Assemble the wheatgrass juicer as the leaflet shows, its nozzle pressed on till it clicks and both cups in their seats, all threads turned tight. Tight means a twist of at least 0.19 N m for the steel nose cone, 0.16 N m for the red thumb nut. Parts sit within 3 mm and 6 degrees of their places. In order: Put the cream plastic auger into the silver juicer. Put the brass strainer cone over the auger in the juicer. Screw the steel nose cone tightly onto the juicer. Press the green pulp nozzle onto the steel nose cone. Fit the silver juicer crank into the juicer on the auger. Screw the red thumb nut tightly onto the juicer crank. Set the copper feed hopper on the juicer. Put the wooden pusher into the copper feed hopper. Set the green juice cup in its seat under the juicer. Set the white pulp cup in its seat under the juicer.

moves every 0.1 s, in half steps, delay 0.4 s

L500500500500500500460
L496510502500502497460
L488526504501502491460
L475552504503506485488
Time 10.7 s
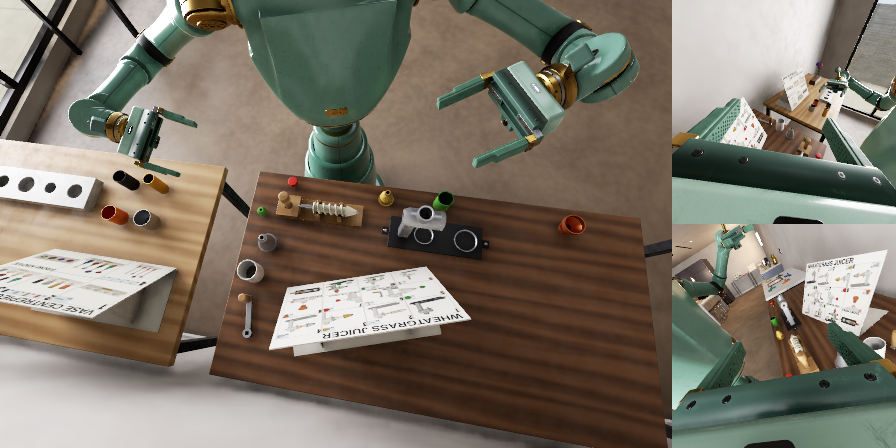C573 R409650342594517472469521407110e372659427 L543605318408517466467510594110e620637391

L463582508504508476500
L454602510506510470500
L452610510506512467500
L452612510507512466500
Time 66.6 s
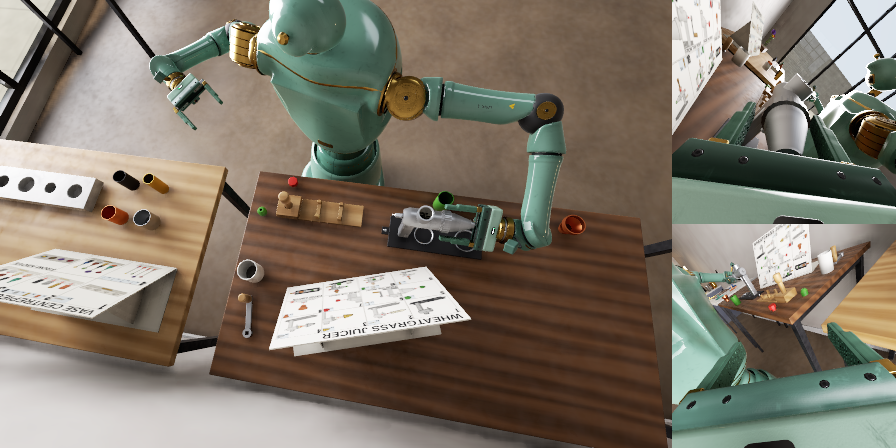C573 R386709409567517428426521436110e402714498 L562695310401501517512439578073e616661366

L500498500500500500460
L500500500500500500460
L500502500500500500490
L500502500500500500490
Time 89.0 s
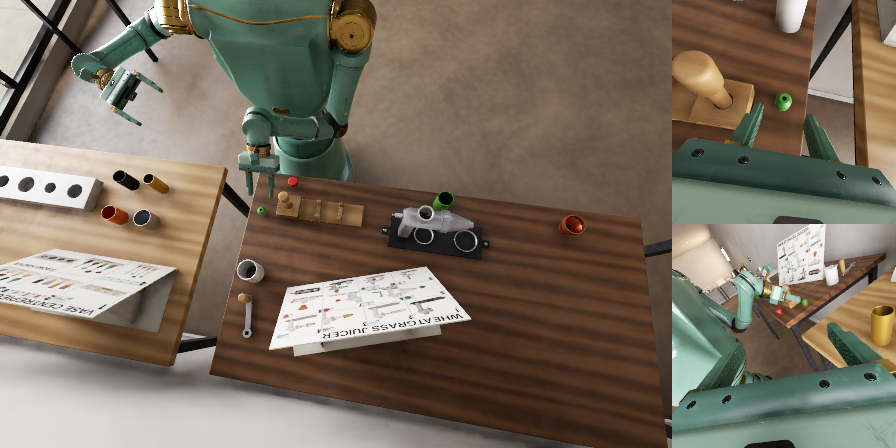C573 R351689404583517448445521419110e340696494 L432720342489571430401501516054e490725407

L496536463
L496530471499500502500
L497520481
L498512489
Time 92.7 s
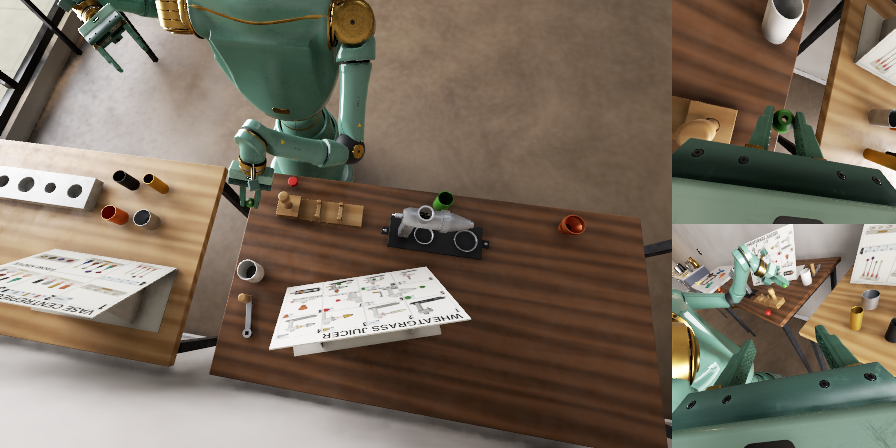C573 R353661424561537430422516440080e349691506 L429704328471585455404474512027e502701370

L496442492530502523500e494466481
L495428489537500528500e496456478
L492410487544500531500e497444473
L493400485548500536500e495438472
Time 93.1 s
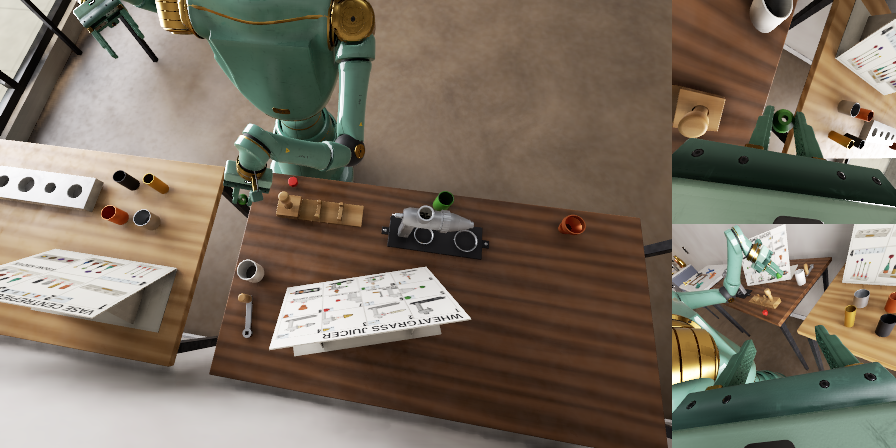C573 R354656427557540428419514444080e348689508 L428693326458587474410457504027e502693364

L493396485550500537500e494440477
L494398484548500536500e491444482
L494402484546500535500e488448486
L496420488537500528500
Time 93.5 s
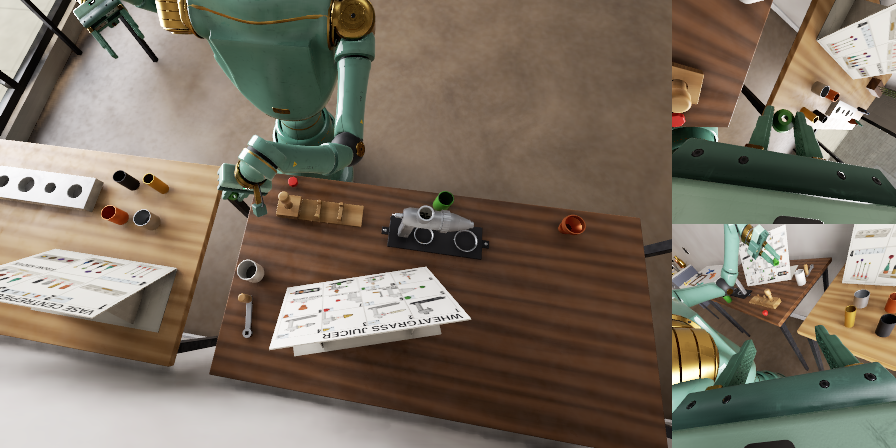C573 R354656427557540428419514444080e349689508 L426677324441580499420441489027e501684359

L497446493525500520500
L498470496515500510500
hold
hold
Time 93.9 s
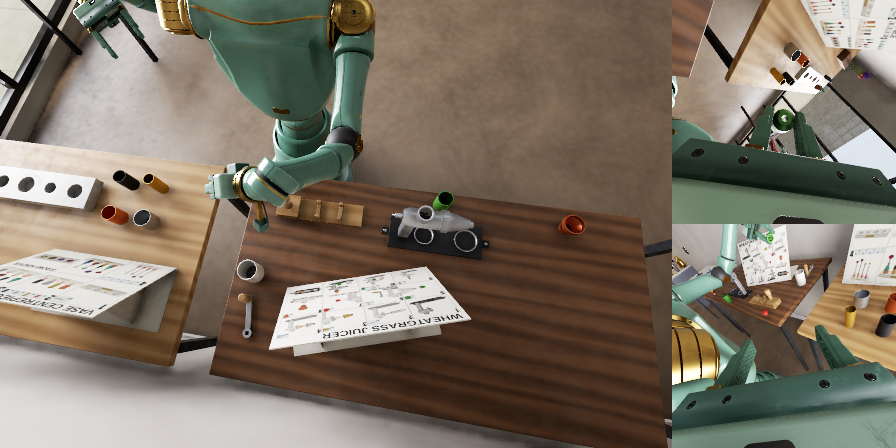C573 R354656427557540428419514443080e348689508 L425655320422557525438430465027e498669354

hold
L502500501
B501501503
B504504509
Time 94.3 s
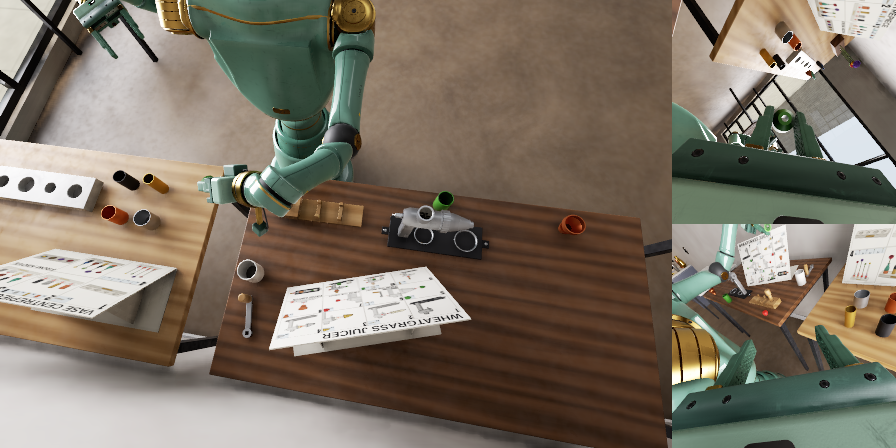C573 R354656427557540428419514443080e348689508 L424651320419552529441430460027e498667354

B508507517
B512511525
B515515533
B519519541
B522522548
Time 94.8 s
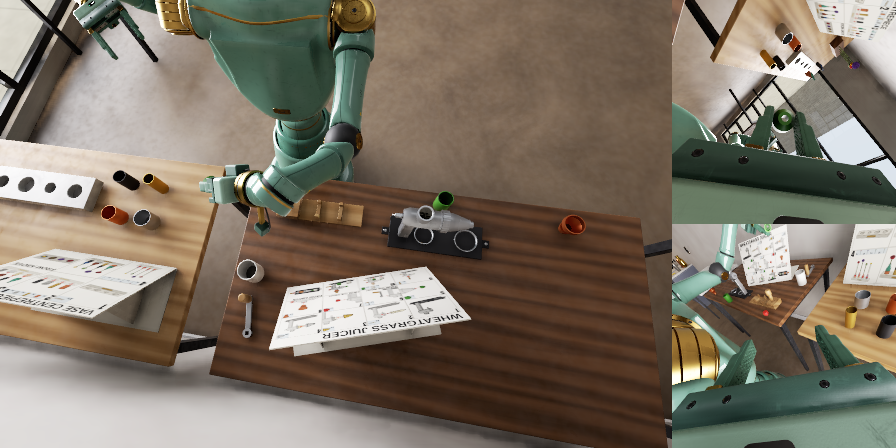C573 R354656425558539429419514443080e348689506 L426651319419552528441430459027e499667354

B524524553
B526526558
B528529562
B530531565
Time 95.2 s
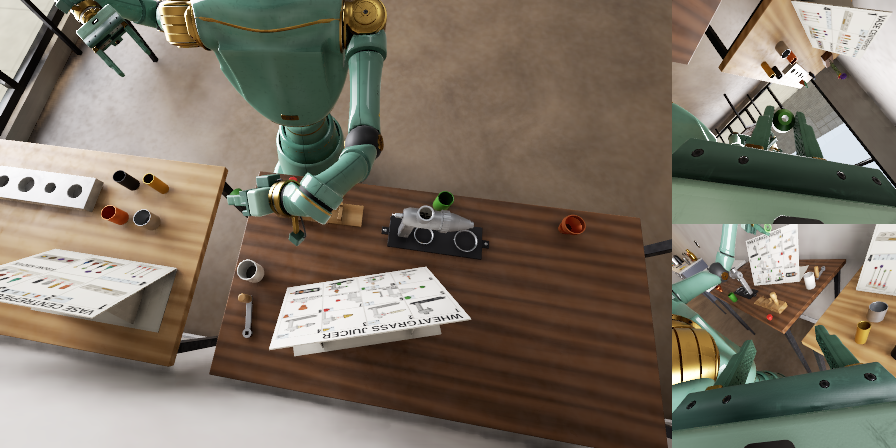C573 R363656410564540434425514435080e350689489 L444651311417552520445430454027e514667352

B531532567
B530532568
B530532569
B530531567
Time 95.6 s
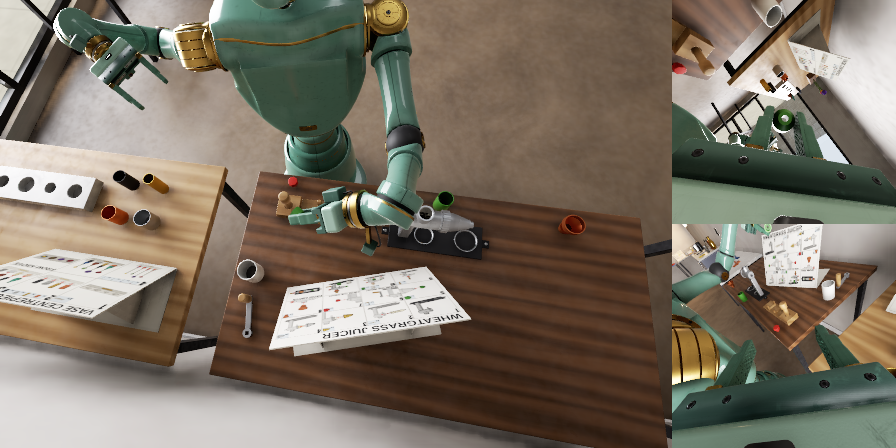C573 R381656383574540446437515424080e355689460 L478651299415552506453430446027e540667352

B530530565
B528528561
B525526557
B523524552
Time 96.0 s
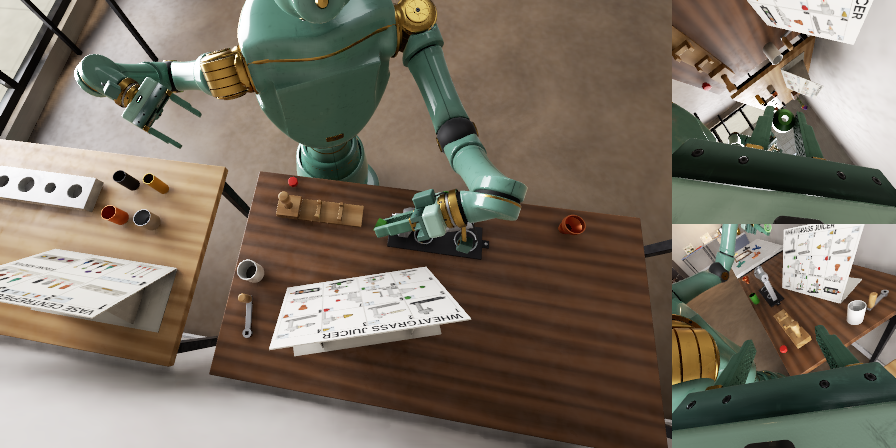C573 R410656357583540462453515413080e369689427 L521651293415552489465430437027e571667357

B521521545
B518518539
B515514532
B511511524
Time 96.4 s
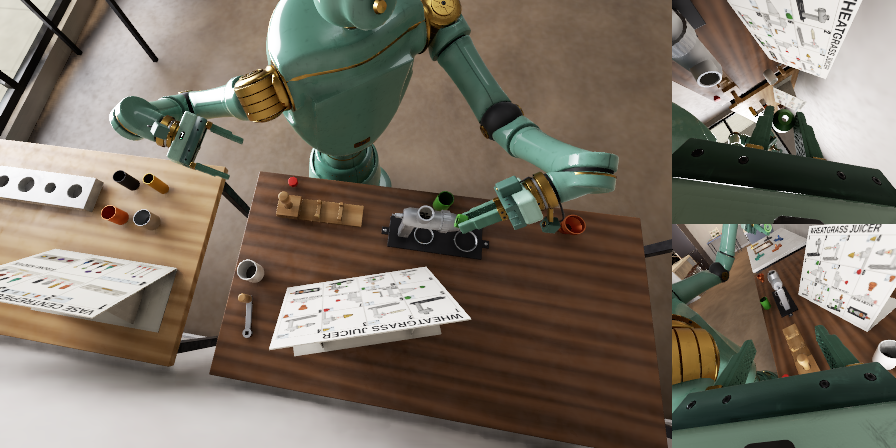C573 R439656338589540478470515406080e386689399 L560651295418552474477430432027e598667367

R496500502 B507507515
B503503507
hold
hold
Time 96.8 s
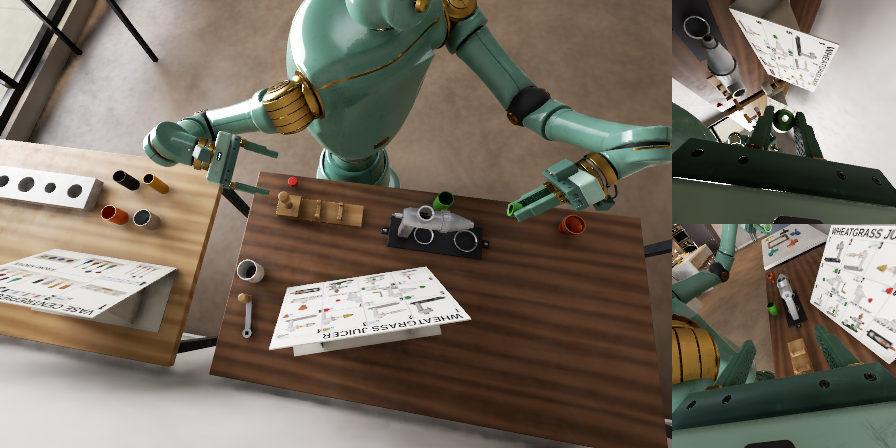C573 R460656329591540488481514403080e400689383 L586651301422552465485430430027e614667376

hold
hold
hold
hold
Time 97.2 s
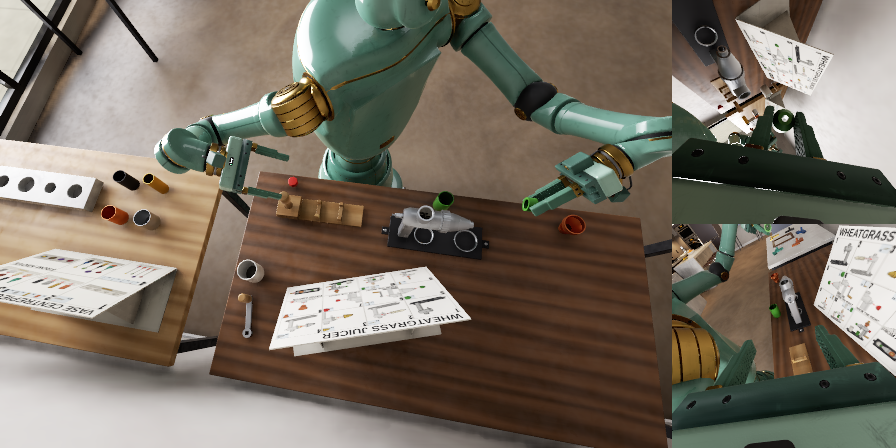C573 R465656327591540491484514402080e404689380 L591651303423552463487430430027e618667379

L499514502
L499534502
L498564503
L497586505
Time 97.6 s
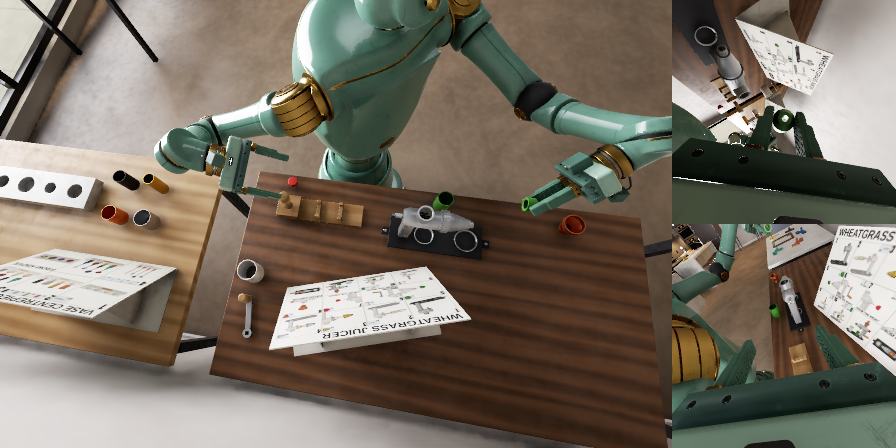C573 R465656327591540491484514402080e404689380 L591651303423552463487430430027e618667379

L497604505
L497608505
L494610505e472574522
L494606505e468568522
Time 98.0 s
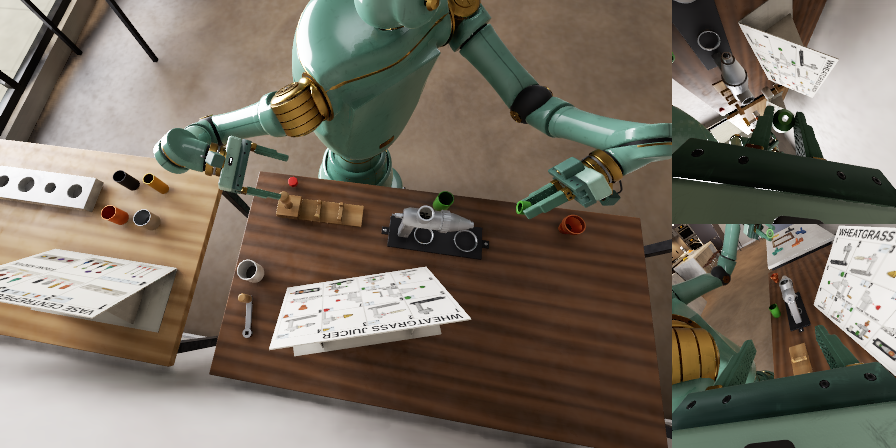C573 R465656327591540491484514402080e404689380 L590658303423552462487430430027e618673380

L487590505
L478568507
L477538506
L482516505
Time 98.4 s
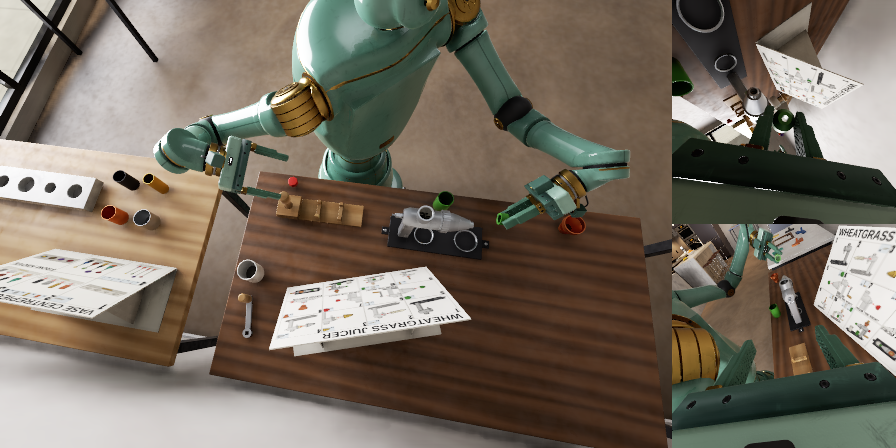C573 R465656327591540491484514402080e404689380 L590681304423551463487430430027e614688385

L489502502
hold
hold
hold
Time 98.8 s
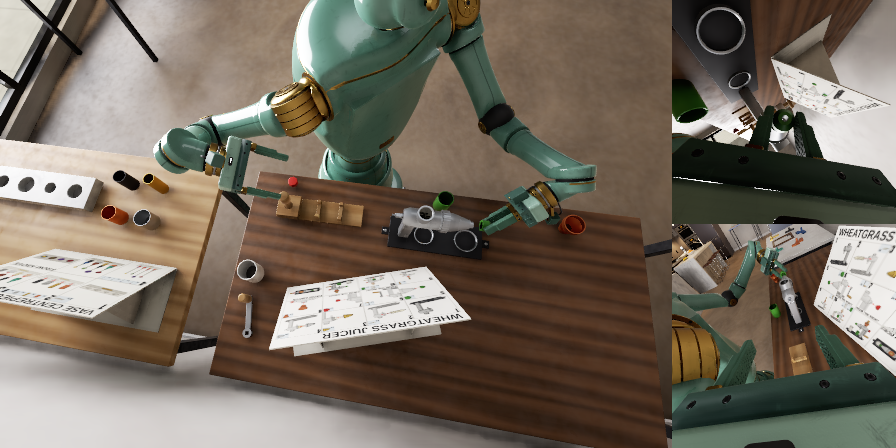C573 R465656327591540491484514402080e404689380 L586696305423552463487430430027e608698388

hold
hold
L500498503
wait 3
L493500500498498499500
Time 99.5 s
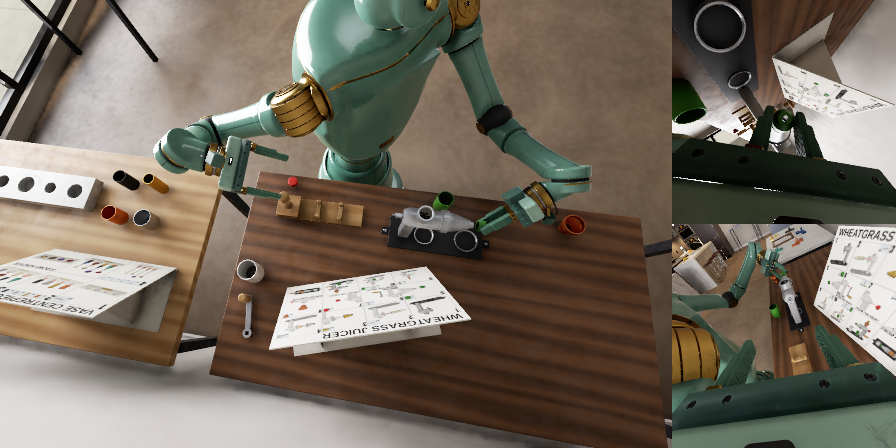C573 R465656327591540491484514402080e404689380 L584696305423552463487430430027e608699389

L486500500
L479500502
L477500501
L479500502
L481500503
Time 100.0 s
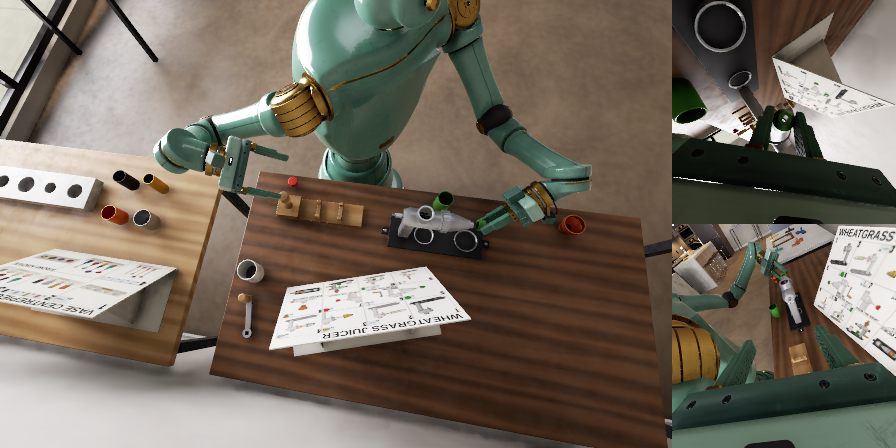C573 R465656327591540491484514402080e404689380 L584696305423552462487430430027e607700389

L481500503
L479500502
L481500503
hold
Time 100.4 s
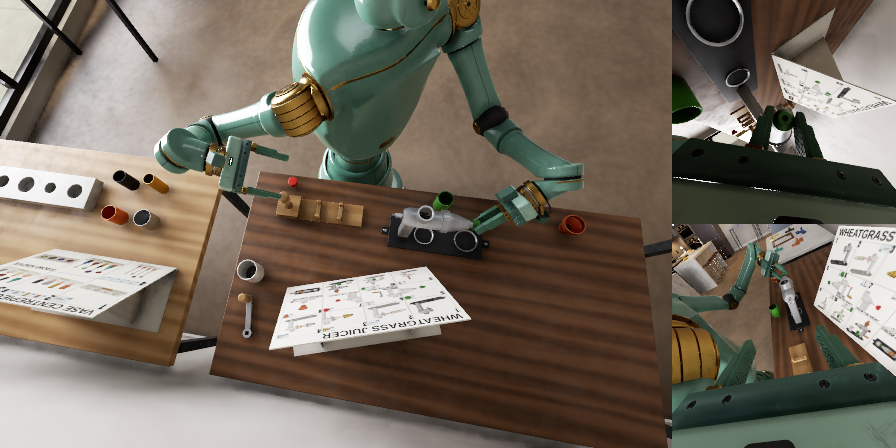C573 R465656327591540491484514402080e404689380 L580696306424552461488430430027e606701390

hold
hold
L492500501
L497500500
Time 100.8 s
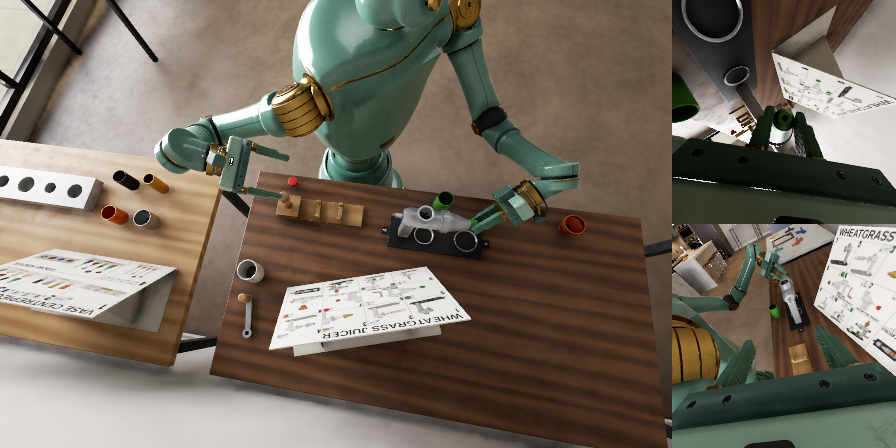C573 R465656327591540491484514402080e404689380 L579696306424552461488430430027e605702390

L500500500
L506500499
hold
hold
hold
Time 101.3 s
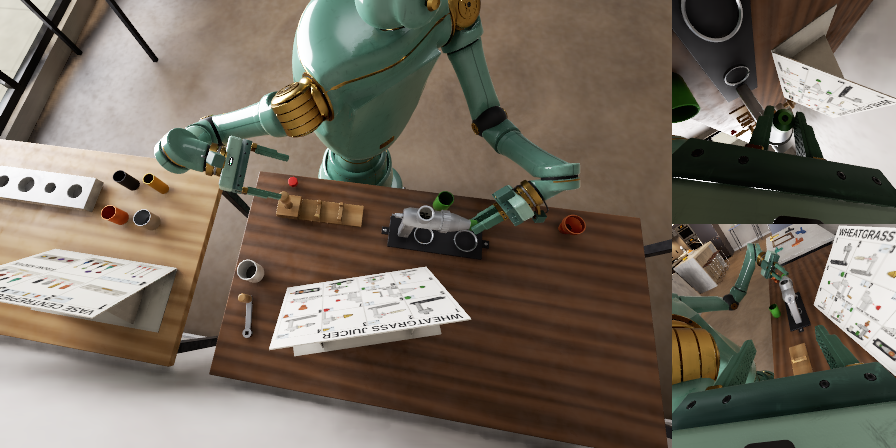C573 R465656327591540491484514402080e404689380 L579696306423552462487430430027e605701389

L503500500500498500521
hold
hold
hold
hold
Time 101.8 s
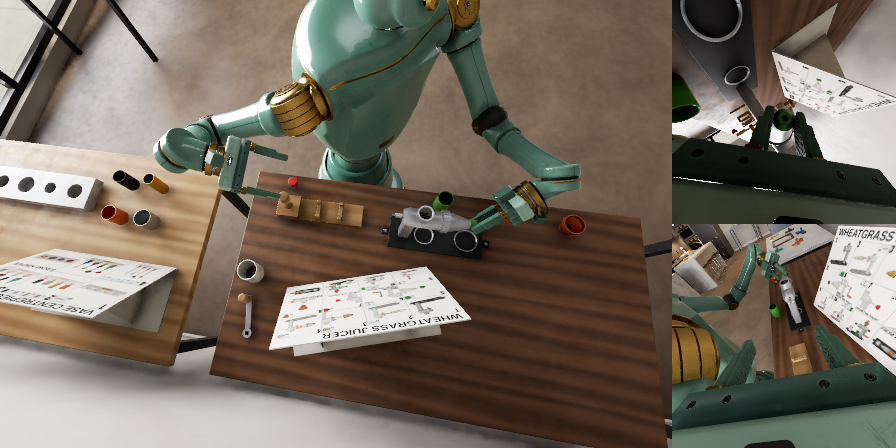C573 R465656327591540490484514402080e404689380 L579696306423552462487430430027e606701389

R495510487504506505470 L515492506
R487522466509512508500 L537484513500502497500
R477540442516520516500 L563480529495502489500
R467556421522528525500 L580480546490504479500e549486531
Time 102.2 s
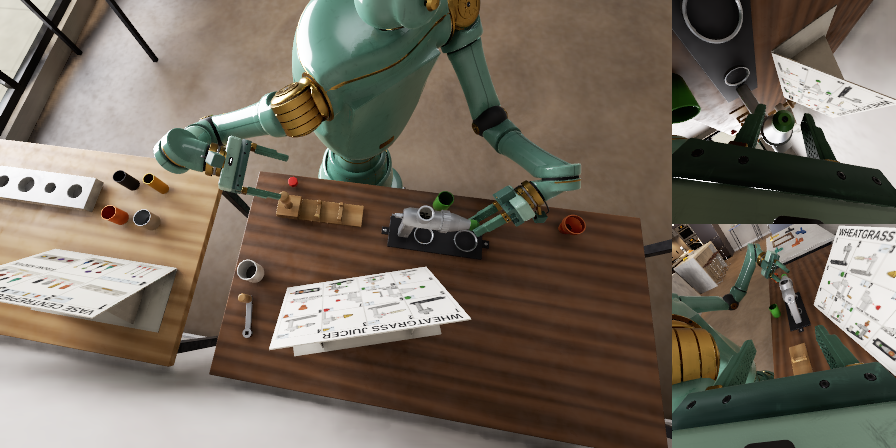C573 R465656327591540491484514402080e404689380 L580696306423552462488430430048e606701389

R460566407524534529500e483470469 L584490565483506461500e550496547
R456570401525538530500e486476454 L577500578476508447500e547508562
R456570401525538530500e488480443 L574508583472510439500e542516573
R455570403527538531500e489474439 L573508585473512437532e535518576
